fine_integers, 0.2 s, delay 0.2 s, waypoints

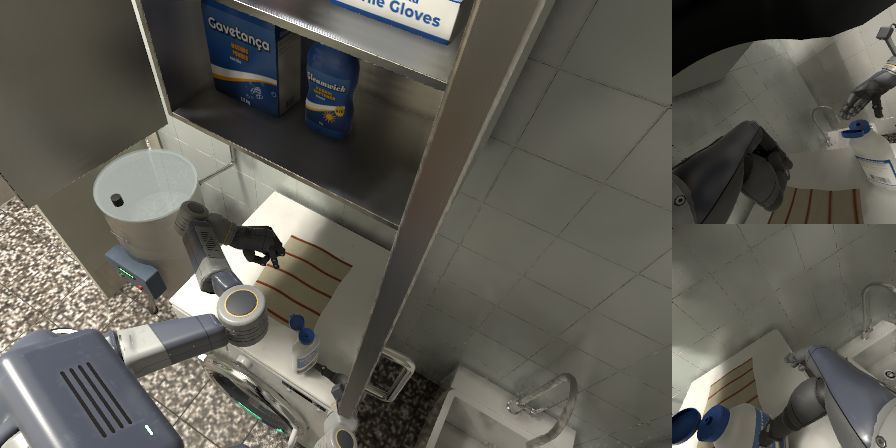R 454 -129 170, 47 74 -48, 80 -59 -13, 96, tips 15 -12 123, 21 106 124, 4 106 125, -13 107 122, -28 104 102. L 540 125 274, 14 -44 -89, -48 75 -45, 0, tips 21 -44 80, 17 -48 124, 6 -44 74, -10 -40 66, -22 -39 60. Camera 100 -232 1187, 56 26 -79, 51 -86 8
45441,-12924,16977,-20968,-9647,-11434,9600,1495,-1205,12306,2111,10565,12424,397,10633,12532,-1253,10669,12162,-2814,10437,10222,53972,12481,27447,-8061,29228,-7438,0,2123,-4423,8029,1723,-4755,12445,617,-4354,7443,-1005,-4027,6647,-2239,-3851,5974

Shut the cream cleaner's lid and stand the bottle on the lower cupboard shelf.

42466,-10361,15061,-18635,-11384,-12583,9600,1492,-1200,12307,2112,10562,12425,393,10631,12533,-1256,10666,12164,-2815,10434,10224,50406,10200,24418,-3630,29783,-8260,0,2129,-4463,8103,1707,-4757,12464,598,-4335,7414,-1007,-4027,6637,-2237,-3851,5966
